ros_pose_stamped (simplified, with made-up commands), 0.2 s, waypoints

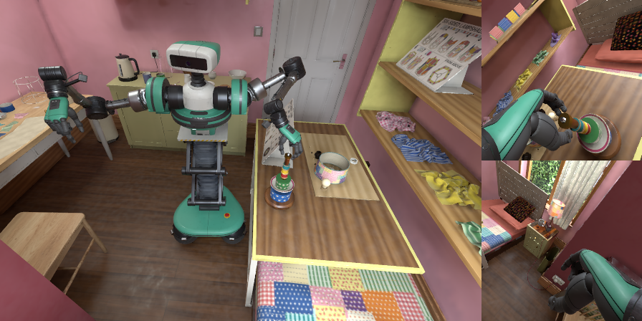R 416 -411 1209, 0 17 -99, 100 10 1, 39, tips 15 10 125, 15 83 126, 6 44 74, -10 40 66, -21 39 59. L 353 421 1080, -1 1 -100, -53 -85 -1, 35, tips 15 -22 124, 24 -72 125, 7 -72 125, -10 -40 66, -22 -39 60. Base. Camera 1147 173 1705, -77 4 -64, 2 100 3
right_pose: {position: {x: 0.4163, y: -0.4108, z: 1.2086}, orientation: {x: -0.670, y: -0.738, z: -0.061, w: 0.056}}
right_gripper: {position: 0.0387}
right_thumb: {thumb_x: 0.0153, thumb_y: 0.0099, thumb_z: 0.1246}
right_index: {index_x: 0.0148, index_y: 0.0835, index_z: 0.1256}
right_middle: {middle_x: 0.0064, middle_y: 0.0438, middle_z: 0.0742}
right_ring: {ring_x: -0.0098, ring_y: 0.0398, ring_z: 0.0660}
right_little: {little_x: -0.0212, little_y: 0.0392, little_z: 0.0594}
left_pose: {position: {x: 0.3535, y: 0.4206, z: 1.0799}, orientation: {x: -0.961, y: 0.277, z: 0.005, w: 0.004}}
left_gripper: {position: 0.0354}
left_thumb: {thumb_x: 0.0153, thumb_y: -0.0216, thumb_z: 0.1242}
left_index: {index_x: 0.0241, index_y: -0.0721, index_z: 0.1252}
left_middle: {middle_x: 0.0068, middle_y: -0.0719, middle_z: 0.1254}
left_ring: {ring_x: -0.0098, ring_y: -0.0402, ring_z: 0.0656}
left_little: {little_x: -0.0215, little_y: -0.0390, little_z: 0.0596}
base: {forward: 0.0000, left: 0.0000, turn_left: 0.000}

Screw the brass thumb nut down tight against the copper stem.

right_pose: {position: {x: 0.4166, y: -0.4107, z: 1.2085}, orientation: {x: -0.670, y: -0.738, z: -0.061, w: 0.057}}
right_gripper: {position: 0.0388}
right_thumb: {thumb_x: 0.0153, thumb_y: 0.0097, thumb_z: 0.1246}
right_index: {index_x: 0.0148, index_y: 0.0840, index_z: 0.1256}
right_middle: {middle_x: 0.0064, middle_y: 0.0438, middle_z: 0.0743}
right_ring: {ring_x: -0.0098, ring_y: 0.0398, ring_z: 0.0662}
right_little: {little_x: -0.0207, little_y: 0.0391, little_z: 0.0590}
left_pose: {position: {x: 0.3549, y: 0.4209, z: 1.0786}, orientation: {x: -0.999, y: 0.037, z: 0.005, w: 0.003}}
left_gripper: {position: 0.0355}
left_thumb: {thumb_x: 0.0155, thumb_y: -0.0212, thumb_z: 0.1242}
left_index: {index_x: 0.0240, index_y: -0.0725, index_z: 0.1253}
left_middle: {middle_x: 0.0068, middle_y: -0.0717, middle_z: 0.1254}
left_ring: {ring_x: -0.0099, ring_y: -0.0408, ring_z: 0.0653}
left_little: {little_x: -0.0214, little_y: -0.0390, little_z: 0.0600}
